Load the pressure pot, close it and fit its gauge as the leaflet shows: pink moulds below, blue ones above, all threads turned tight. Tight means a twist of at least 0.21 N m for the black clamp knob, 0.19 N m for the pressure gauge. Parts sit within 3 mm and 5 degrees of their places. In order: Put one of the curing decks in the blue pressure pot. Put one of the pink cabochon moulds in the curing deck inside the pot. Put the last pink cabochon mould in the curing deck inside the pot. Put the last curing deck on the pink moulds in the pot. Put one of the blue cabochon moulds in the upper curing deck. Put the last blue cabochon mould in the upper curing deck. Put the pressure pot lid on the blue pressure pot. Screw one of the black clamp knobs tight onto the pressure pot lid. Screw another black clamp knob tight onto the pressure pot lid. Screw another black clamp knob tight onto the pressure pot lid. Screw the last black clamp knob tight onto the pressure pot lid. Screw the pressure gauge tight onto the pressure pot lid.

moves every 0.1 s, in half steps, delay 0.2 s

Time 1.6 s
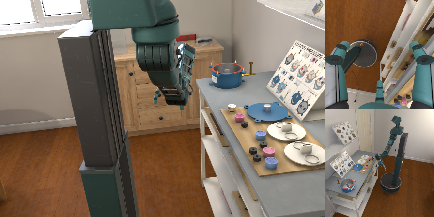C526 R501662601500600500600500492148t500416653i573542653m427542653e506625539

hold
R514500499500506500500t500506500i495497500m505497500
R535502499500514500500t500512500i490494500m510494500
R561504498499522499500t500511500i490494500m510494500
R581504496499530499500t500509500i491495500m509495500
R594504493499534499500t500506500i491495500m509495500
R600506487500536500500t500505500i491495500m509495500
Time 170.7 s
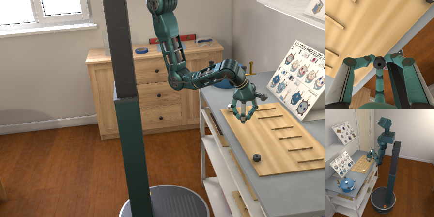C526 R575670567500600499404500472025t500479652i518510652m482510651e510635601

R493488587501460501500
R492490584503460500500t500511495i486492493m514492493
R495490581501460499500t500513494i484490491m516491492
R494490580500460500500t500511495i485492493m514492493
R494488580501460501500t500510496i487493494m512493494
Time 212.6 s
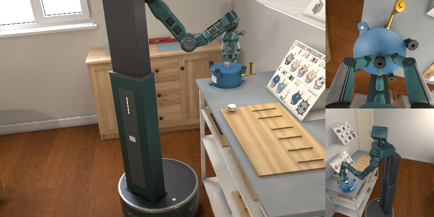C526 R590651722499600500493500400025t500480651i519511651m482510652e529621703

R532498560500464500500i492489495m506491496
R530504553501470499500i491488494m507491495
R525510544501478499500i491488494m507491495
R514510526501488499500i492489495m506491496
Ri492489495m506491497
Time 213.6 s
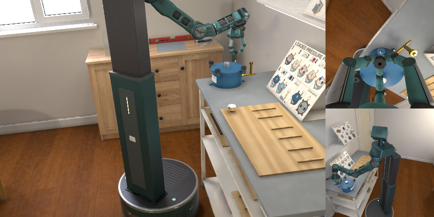C526 R600652740500600500531500405026t500480651i519511651m482510652e542608712

R503518497i492489495m506491496
R504530496499500501500i492489495m506491496
R504534496i492489495m506491496
R504530498i492489495m506491496
R501522499i492489495m506491496
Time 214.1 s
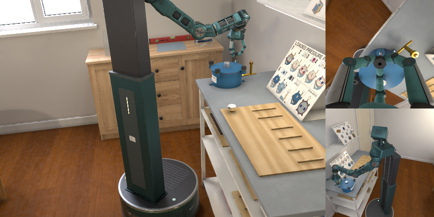C526 R601656740500600500531500405025t500480651i519511651m482510652e542608712

R500512500i492489495m506491496
R500508500i492489495m506491496
R500510500i492489495m506491496
R500512500i492489495m506491496
R500512500500518500500i492489495m506491496
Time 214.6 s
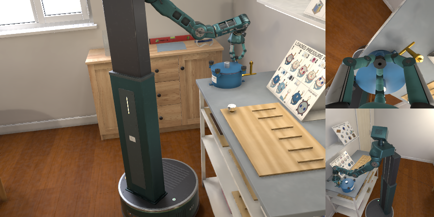C526 R601661739500600500531500405025t500480651i519511651m482510652e542608712

R500506500500560500500i491488494m507490495
R500502500499596499500t500513494i490487493m509489494
R500504500499614499500t500515493i488486492m511488493
R500502500500616500500i487486492m512487493
R500502500501616499500i487486492m512487493
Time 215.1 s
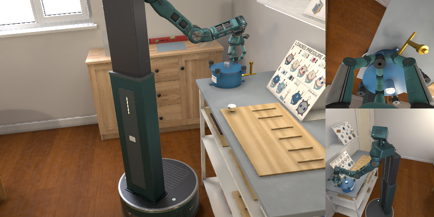C526 R601663739500600499495499400025t500479651i519511651m482510652e536614711

R501502501501598499500t500513494i487486492m511487493
R501502501500556497500i487486492m511487493
R501502501499520499500t500515493i487486492m511487493
Ri487486492m511487493
Rt500514493i487486492m511487493
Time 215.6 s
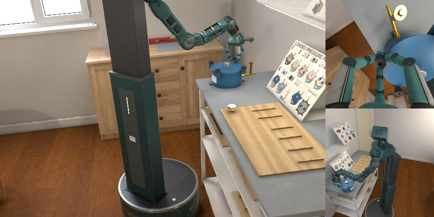C526 R601663739500600500421500439025t500479651i518511651m482510652e526622713

Rt500509496i492492495m507492496
R501502499t500501499i499498499m501499499
R497502497t500499500i501500500m499500500
R494502495t500499500i501501500m499501500
R491502492500496500500t500499500i502501500m498501500
R486500485500490500500t500499500i502501500m498501500
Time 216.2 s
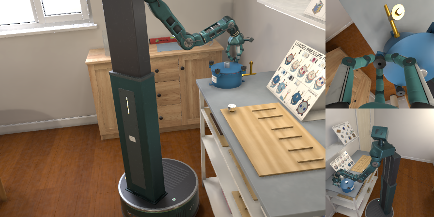C526 R601663739500600500420500440028t500478651i519511651m481511652e525622713

R480498480499486501500t500493500i507504501m492504501
R477498477499484501500t500488500i512507501m488507501
R477498474499482501500t500484499i515509501m484509501
R477498474500482503500t500482497i517510500m483510500
R484498473500484503500t500482497i515509500m484509500
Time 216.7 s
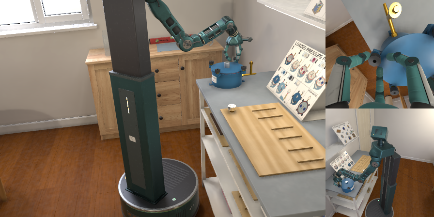C526 R598662736501600500425500433048t500462653i526515652m475515652e523624711

R498498472t500488498
R505498470t500495499
R502498470t500501500
R491500471t500504501
R480500477t500507501
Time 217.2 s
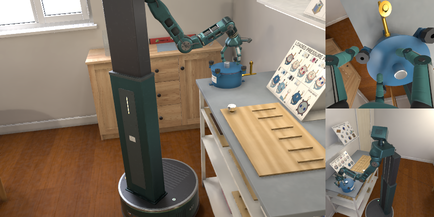C526 R596662729500600500433500426096t500436650i545526652m455526653e522625707

R471502488t500509501
R465502504t500512501
R460502518t500513501
R457502534t500511501
R465504546t500505501
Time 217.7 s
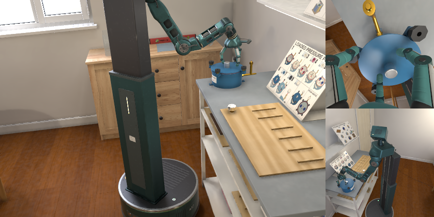C526 R593661724501600500431500428094t500440651i546526652m454526653e518627705

R490502545t500499501
R512502535t500497501
R525502520t500495500
R529500507t500494500
R532498494t500493500
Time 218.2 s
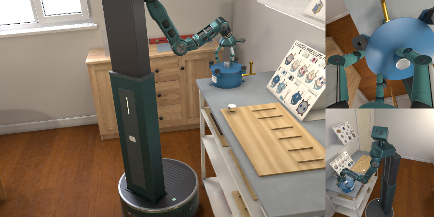C526 R588662733500600500432500426086t500452653i546526652m454527653e516628708

R537500479t500494500
R536500468t500498500
R526500462t500503500
R508500461t500506500
R488500468t500507500
